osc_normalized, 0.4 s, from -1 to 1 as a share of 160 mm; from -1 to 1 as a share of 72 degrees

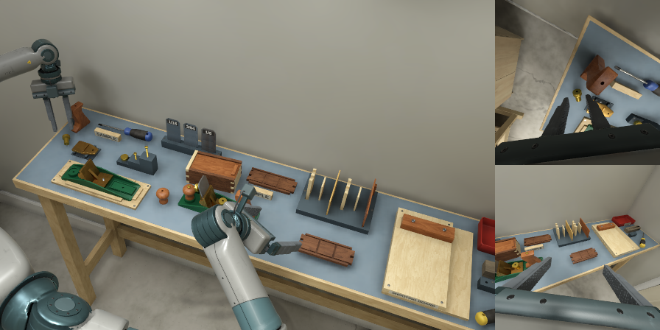R 565 -413 237, 73 -15 -67, -21 -98 0, 128. L 596 458 61, -17 -20 -96, 76 -65 0, 41. Base. Camera -80 -747 1200, 58 38 -72, 59 -81 4

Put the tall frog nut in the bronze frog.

[0.000, 0.002, 0.001, 0.000, 0.000, 0.000, -1.00, -0.013, -0.020, -0.069, 0.000, 0.000, 0.000, 0.36, 0.000, 0.000, 0.000]
